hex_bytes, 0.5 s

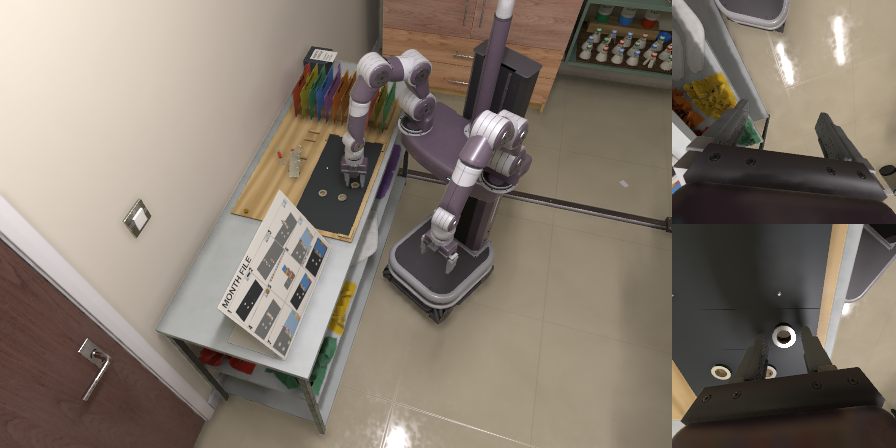R -18 1445 1230, -1 100 0, 99 1 -15, 47. L 242 1368 824, 0 100 0, 67 0 -74, 94. Base. Camera 1482, -5 81 58, 100 6 0

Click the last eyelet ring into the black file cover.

7FC8028397F7764844800800800800800800800000800800800
